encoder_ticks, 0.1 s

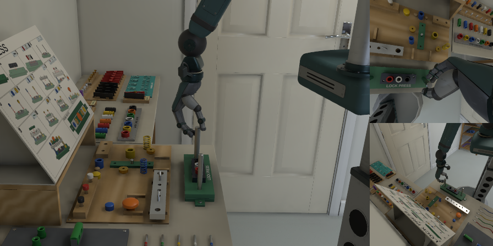R joints -60 50 102 28 23, 262 410 106, -48 -37 -80, 63 48 -60, 26, tips 15 26 124, 24 67 125, 6 67 125. Torso joints 770. Base. Camera -768 759 558, 89 -27 -37, -28 -96 3
1361,2618,3212,2364,2308,26,15,26,124,24,67,125,6,67,125,770,0,0,2048

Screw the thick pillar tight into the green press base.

1339,2629,3187,2376,2006,26,14,26,124,24,67,125,6,67,125,770,0,0,2048
